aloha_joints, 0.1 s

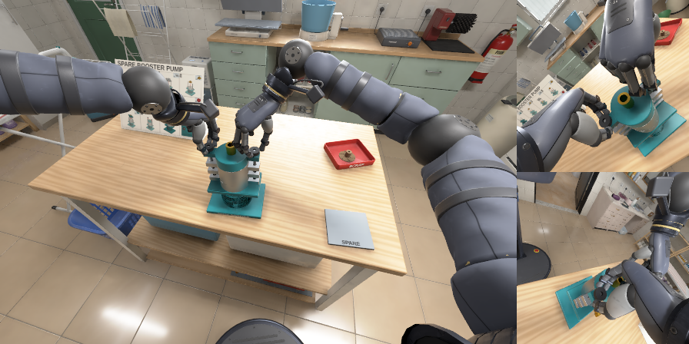R joints 85 27 -73 81 115 -84 -56, 523 -43 238, 0 1 -100, -34 94 1, 24, tips 15 26 125, 24 63 126, 7 66 125, -10 40 66, -21 39 60. L joints 123 33 -122 108 82 -45 55, 554 78 236, 0 0 -100, -90 43 0, 23, tips 15 -28 124, 24 -65 126, 6 -66 126, -10 -40 66, -22 -39 59. Torso joints 755. Base. Head -6 48. Camera 129 -10 586, 67 -7 -74, -11 -99 0
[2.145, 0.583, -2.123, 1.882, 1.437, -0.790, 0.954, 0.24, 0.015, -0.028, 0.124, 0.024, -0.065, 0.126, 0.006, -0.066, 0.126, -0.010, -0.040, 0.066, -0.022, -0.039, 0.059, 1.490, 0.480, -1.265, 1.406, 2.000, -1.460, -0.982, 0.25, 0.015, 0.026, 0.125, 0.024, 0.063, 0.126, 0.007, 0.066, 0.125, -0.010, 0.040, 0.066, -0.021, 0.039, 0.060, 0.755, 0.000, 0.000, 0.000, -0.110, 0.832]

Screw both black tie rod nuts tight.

[2.121, 0.586, -2.087, 1.895, 1.375, -0.855, 1.056, 0.04, 0.018, -0.054, 0.114, 0.022, -0.052, 0.121, 0.006, -0.051, 0.120, -0.010, -0.040, 0.063, -0.021, -0.040, 0.057, 1.490, 0.459, -1.263, 1.374, 2.014, -1.500, -1.046, 0.04, 0.018, 0.052, 0.116, 0.022, 0.052, 0.121, 0.006, 0.054, 0.121, -0.010, 0.040, 0.063, -0.021, 0.039, 0.057, 0.756, 0.000, 0.000, 0.000, -0.110, 0.832]
